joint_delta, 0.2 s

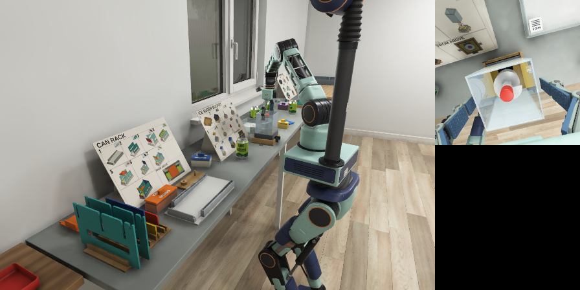R joints 30 45 -20 75 17 63 -62, 480 -392 158, 1 1 -100, 17 -99 -1, 138. Torso joints 361. Base. Camera -343 1124 620, 59 -73 -35, -78 -63 -2

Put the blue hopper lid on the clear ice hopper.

R500491499494496515503500 B500500500
